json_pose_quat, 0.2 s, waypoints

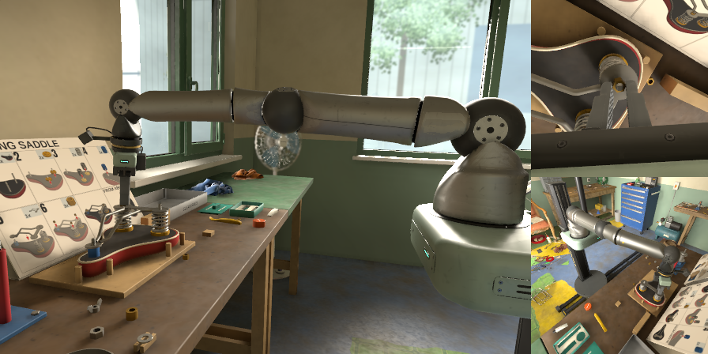R 804 -1 128, 12 -7 -99, 54 -83 13, 14. Base. Camera 270 707 313, 24 -96 -15, -97 -25 3
{"arm": {"position": [0.804, -0.001, 0.128], "rotation": [0.052, 0.956, 0.286, 0.046], "gripper": 0.014}, "base": [0.000, 0.000, 0.000]}

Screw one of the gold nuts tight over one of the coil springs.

{"arm": {"position": [0.805, 0.000, 0.128], "rotation": [0.052, 0.955, 0.290, 0.046], "gripper": 0.029}}
